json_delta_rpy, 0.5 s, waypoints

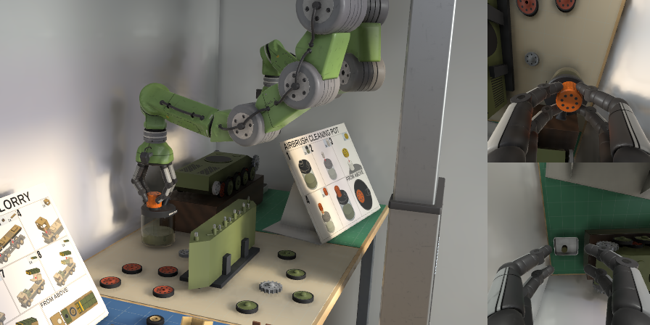R 394 -521 225, 0 0 -100, 6 100 0, 50, tips 18 -33 147, 18 33 147, -18 33 146, -18 -33 147. L 545 45 133, 1 0 -100, 100 8 1, 18, tips 19 18 146, 18 -16 145, -18 -15 145, -18 16 145. Base. Camera -172 1569 639, 29 -93 -24, -95 -31 4

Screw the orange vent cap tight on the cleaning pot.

{"right": {"position": {"x": 0.2, "y": -0.2, "z": -0.1}, "grip": 0.40, "thumb": {"thumb_x": 0.0, "thumb_y": -0.2, "thumb_z": 0.0}, "index": {"index_x": 0.0, "index_y": 0.1, "index_z": -0.1}, "middle": {"middle_x": 0.0, "middle_y": 0.0, "middle_z": -0.1}, "ring": {"ring_x": 0.0, "ring_y": -0.4, "ring_z": -0.1}}, "left": {"position": {"x": -2.1, "y": 1.1, "z": -4.0}, "rotation": {"roll": 0.3, "pitch": 0.4, "yaw": -66.4}, "grip": 0.02, "thumb": {"thumb_x": -1.5, "thumb_y": -13.3, "thumb_z": -5.2}, "index": {"index_x": 2.0, "index_y": 20.2, "index_z": -9.0}, "middle": {"middle_x": 2.0, "middle_y": 16.0, "middle_z": -6.1}, "ring": {"ring_x": 2.0, "ring_y": -18.9, "ring_z": -8.0}}, "base": {"forward": -0.1, "left": -0.1, "turn_left": 0.0}}
